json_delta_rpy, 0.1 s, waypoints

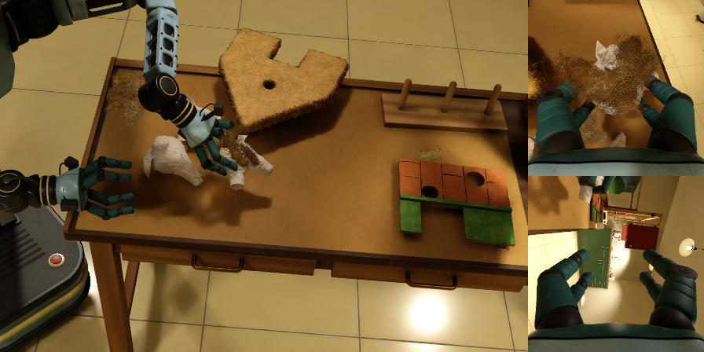R 548 143 194, 59 81 0, -9 7 99, 71, tips 19 -43 131, 19 44 131, -19 44 131, -19 -43 131. L 557 415 107, 64 41 -65, 57 -82 5, 63, tips 19 39 131, 19 -40 131, -19 -34 131, -19 34 131. Camera 1375 -338 1342, -45 47 -76, 67 74 7

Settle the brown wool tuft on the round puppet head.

{"right": {"position": {"x": -0.3, "y": -0.1, "z": 0.2}, "thumb": {"thumb_x": 0.0, "thumb_y": -0.4, "thumb_z": 0.0}, "index": {"index_x": 0.0, "index_y": 0.0, "index_z": 0.1}, "middle": {"middle_x": 0.0, "middle_y": -0.2, "middle_z": 0.0}, "ring": {"ring_x": 0.0, "ring_y": 0.1, "ring_z": 0.0}}, "left": {"position": {"x": -1.5, "y": 6.4, "z": -7.3}, "rotation": {"roll": 0.2, "pitch": 0.3, "yaw": 5.5}, "grip": 0.43, "thumb": {"thumb_x": -0.3, "thumb_y": -11.0, "thumb_z": -1.0}, "index": {"index_x": 0.0, "index_y": 18.9, "index_z": -2.7}, "middle": {"middle_x": 0.0, "middle_y": 11.1, "middle_z": -1.8}, "ring": {"ring_x": 0.0, "ring_y": -12.0, "ring_z": -1.9}}}
